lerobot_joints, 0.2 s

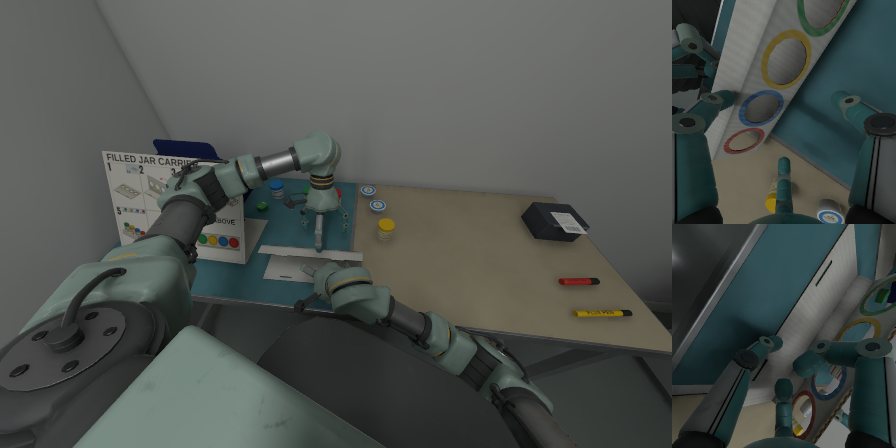R joints 43 -3 -78 110 53 -104 93, 371 216 25, 37 51 -78, 72 37 59, 16, tips 0 -11 151, 16 10 108, -16 9 109. L joints 72 45 -70 93 137 -129 -6, 471 264 89, -24 -10 -97, 15 98 -13, 116, tips 0 66 147, 59 -34 147, -57 -32 146. Torso joints 346. Base. Head 26 46. Camera 98 39 582, 62 30 -72, 44 -90 0
{"right_j1.pos": 43.2, "right_j2.pos": -3.3, "right_j3.pos": -77.7, "right_j4.pos": 110.4, "right_j5.pos": 52.9, "right_j6.pos": -103.6, "right_j7.pos": 92.8, "right_grip.pos": 11, "right_thumb_x.pos": 0.0, "right_thumb_y.pos": -10.5, "right_thumb_z.pos": 151.3, "right_index_x.pos": 16.1, "right_index_y.pos": 9.8, "right_index_z.pos": 108.1, "right_middle_x.pos": -16.3, "right_middle_y.pos": 9.2, "right_middle_z.pos": 108.5, "left_j1.pos": 71.6, "left_j2.pos": 45.4, "left_j3.pos": -70.1, "left_j4.pos": 93.2, "left_j5.pos": 137.3, "left_j6.pos": -128.7, "left_j7.pos": -6.2, "left_grip.pos": 82, "left_thumb_x.pos": 0.0, "left_thumb_y.pos": 65.6, "left_thumb_z.pos": 146.9, "left_index_x.pos": 58.5, "left_index_y.pos": -33.9, "left_index_z.pos": 146.5, "left_middle_x.pos": -56.9, "left_middle_y.pos": -32.4, "left_middle_z.pos": 146.4, "t1.pos": 346.5, "forward.pos": 0.0, "left.pos": 0.0, "turn_left.pos": 0.0, "pan.pos": 26.0, "tilt.pos": 45.9}

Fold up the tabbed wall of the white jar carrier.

{"right_j1.pos": 37.5, "right_j2.pos": -0.9, "right_j3.pos": -77.3, "right_j4.pos": 118.5, "right_j5.pos": 50.6, "right_j6.pos": -111.6, "right_j7.pos": 103.5, "right_grip.pos": 24, "right_thumb_x.pos": 0.0, "right_thumb_y.pos": -36.4, "right_thumb_z.pos": 157.2, "right_index_x.pos": 16.1, "right_index_y.pos": 9.9, "right_index_z.pos": 108.0, "right_middle_x.pos": -16.4, "right_middle_y.pos": 9.2, "right_middle_z.pos": 108.5, "left_j1.pos": 69.5, "left_j2.pos": 45.6, "left_j3.pos": -70.5, "left_j4.pos": 94.3, "left_j5.pos": 137.1, "left_j6.pos": -127.5, "left_j7.pos": -6.1, "left_grip.pos": 80, "left_thumb_x.pos": 0.0, "left_thumb_y.pos": 65.5, "left_thumb_z.pos": 146.5, "left_index_x.pos": 54.2, "left_index_y.pos": -31.3, "left_index_z.pos": 147.5, "left_middle_x.pos": -57.1, "left_middle_y.pos": -32.5, "left_middle_z.pos": 146.2, "t1.pos": 346.4, "forward.pos": -0.1, "left.pos": -0.2, "turn_left.pos": 0.0, "pan.pos": 26.0, "tilt.pos": 45.9}
